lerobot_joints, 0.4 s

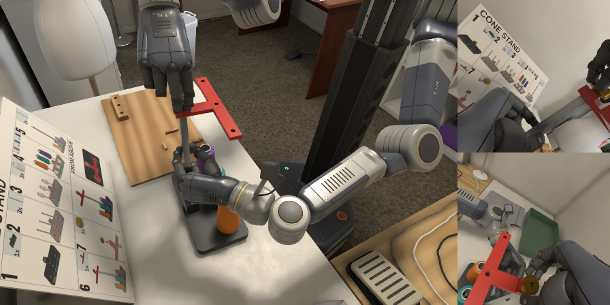R joints -24 89 24 32 2 -94 -46, 642 65 354, 0 0 -100, 43 90 0, 25, tips 15 25 125, 24 65 126, 6 66 126, -10 40 66, -21 39 59. L joints 27 55 -54 39 135 -64 -9, 644 69 230, -25 -97 0, -97 25 1, 1, tips 16 -36 124, 16 -58 125, 7 -45 63, -10 -43 56, -22 -42 51. Torso joints 608. Base. Camera 843 442 663, -44 -53 -72, -79 61 3
{"right_j1.pos": -24.3, "right_j2.pos": 89.2, "right_j3.pos": 24.3, "right_j4.pos": 32.1, "right_j5.pos": 1.6, "right_j6.pos": -94.1, "right_j7.pos": -46.3, "right_grip.pos": 26, "right_thumb_x.pos": 15.4, "right_thumb_y.pos": 25.2, "right_thumb_z.pos": 124.7, "right_index_x.pos": 23.9, "right_index_y.pos": 64.6, "right_index_z.pos": 126.1, "right_middle_x.pos": 6.3, "right_middle_y.pos": 65.9, "right_middle_z.pos": 125.6, "right_ring_x.pos": -9.7, "right_ring_y.pos": 40.3, "right_ring_z.pos": 65.9, "right_little_x.pos": -21.5, "right_little_y.pos": 38.6, "right_little_z.pos": 59.3, "left_j1.pos": 26.7, "left_j2.pos": 54.8, "left_j3.pos": -53.6, "left_j4.pos": 39.1, "left_j5.pos": 135.4, "left_j6.pos": -63.8, "left_j7.pos": -8.8, "left_grip.pos": 1, "left_thumb_x.pos": 15.7, "left_thumb_y.pos": -35.7, "left_thumb_z.pos": 124.3, "left_index_x.pos": 16.1, "left_index_y.pos": -58.0, "left_index_z.pos": 124.8, "left_middle_x.pos": 6.6, "left_middle_y.pos": -45.2, "left_middle_z.pos": 63.0, "left_ring_x.pos": -9.9, "left_ring_y.pos": -42.8, "left_ring_z.pos": 55.8, "left_little_x.pos": -21.8, "left_little_y.pos": -41.9, "left_little_z.pos": 50.8, "t1.pos": 608.0, "forward.pos": 0.0, "left.pos": 0.0, "turn_left.pos": 0.0}

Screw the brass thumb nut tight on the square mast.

{"right_j1.pos": -27.8, "right_j2.pos": 84.5, "right_j3.pos": 22.0, "right_j4.pos": 42.8, "right_j5.pos": -4.1, "right_j6.pos": -93.2, "right_j7.pos": -31.9, "right_grip.pos": 8, "right_thumb_x.pos": 15.6, "right_thumb_y.pos": 40.5, "right_thumb_z.pos": 120.7, "right_index_x.pos": 23.1, "right_index_y.pos": 58.4, "right_index_z.pos": 124.2, "right_middle_x.pos": 6.5, "right_middle_y.pos": 61.0, "right_middle_z.pos": 123.6, "right_ring_x.pos": -9.7, "right_ring_y.pos": 40.3, "right_ring_z.pos": 63.0, "right_little_x.pos": -20.5, "right_little_y.pos": 38.6, "right_little_z.pos": 56.3, "left_j1.pos": 26.7, "left_j2.pos": 54.7, "left_j3.pos": -53.6, "left_j4.pos": 38.9, "left_j5.pos": 135.2, "left_j6.pos": -63.9, "left_j7.pos": -9.1, "left_grip.pos": 0, "left_thumb_x.pos": 13.5, "left_thumb_y.pos": -64.8, "left_thumb_z.pos": 111.2, "left_index_x.pos": 21.9, "left_index_y.pos": -28.3, "left_index_z.pos": 109.0, "left_middle_x.pos": 6.5, "left_middle_y.pos": -44.7, "left_middle_z.pos": 63.2, "left_ring_x.pos": -10.2, "left_ring_y.pos": -42.2, "left_ring_z.pos": 56.1, "left_little_x.pos": -21.4, "left_little_y.pos": -41.9, "left_little_z.pos": 50.7, "t1.pos": 607.6, "forward.pos": -0.2, "left.pos": -0.1, "turn_left.pos": 0.0}
